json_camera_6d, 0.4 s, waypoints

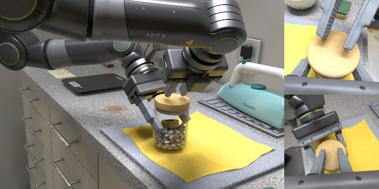R 70 -10 674, -23 45 86, 95 -6 29, 24. L 63 59 706, 48 81 -34, -76 18 -63, 74. Camera 352, 3 -95 -32
{"right": {"position": [0.070, -0.010, 0.674], "rotation": [-0.185, -0.893, 0.410, 0.955, -0.065, 0.290], "gripper": 0.024}, "left": {"position": [0.063, 0.059, 0.706], "rotation": [0.447, -0.556, -0.701, -0.755, 0.185, -0.629], "gripper": 0.074}}

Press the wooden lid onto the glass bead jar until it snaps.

{"right": {"position": [0.081, -0.042, 0.625], "rotation": [-0.183, -0.890, 0.418, 0.957, -0.064, 0.283], "gripper": 0.024}, "left": {"position": [0.061, 0.010, 0.771], "rotation": [0.487, -0.568, -0.664, -0.696, 0.207, -0.688], "gripper": 0.064}}
